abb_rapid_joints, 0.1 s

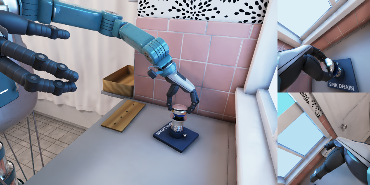R joints 40 -6 -31 134 -8 -109 112, 476 -20 396, 57 75 -33, 67 -66 -34, 96, tips 15 -12 123, 21 106 124, 4 106 125. L joints 74 55 -83 85 48 -56 59, 586 373 130, -1 0 -100, -96 -28 1, 50, tips 16 -13 124, 24 -78 125, 7 -79 125. Torso joints 372. Base. Camera 695 -228 469, -37 82 -43, 90 43 3
T_ROB_R: MoveAbsJ [40.1,-6.0,-31.3,134.1,-7.6,-108.7,111.7], vmax, fine, tool0;
T_ROB_R: g_MoveTo 96.0;
T_ROB_R: Set_thumb [15.0,-12.0,123.1];
T_ROB_R: Set_index [21.2,105.6,124.2];
T_ROB_R: Set_middle [4.1,106.3,125.3];
T_ROB_L: MoveAbsJ [73.8,54.9,-83.0,84.7,47.8,-56.3,58.7], vmax, fine, tool0;
T_ROB_L: g_MoveTo 50.4;
T_ROB_L: Set_thumb [16.4,-12.9,124.3];
T_ROB_L: Set_index [24.1,-77.9,124.9];
T_ROB_L: Set_middle [6.6,-78.7,124.9];
Set_torso [372.2];
Set_base [0.0,0.0,0.0];

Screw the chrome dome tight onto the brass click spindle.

T_ROB_R: MoveAbsJ [40.2,-6.1,-31.3,133.9,-7.6,-108.7,111.7], vmax, fine, tool0;
T_ROB_L: MoveAbsJ [76.1,57.6,-86.4,80.7,65.0,-42.5,28.6], vmax, fine, tool0;
T_ROB_L: g_MoveTo 35.3;
T_ROB_L: Set_thumb [15.3,-25.8,123.3];
T_ROB_L: Set_index [23.8,-74.5,124.3];
T_ROB_L: Set_middle [6.6,-74.5,124.0];
Set_base [-0.1,0.1,0.0];
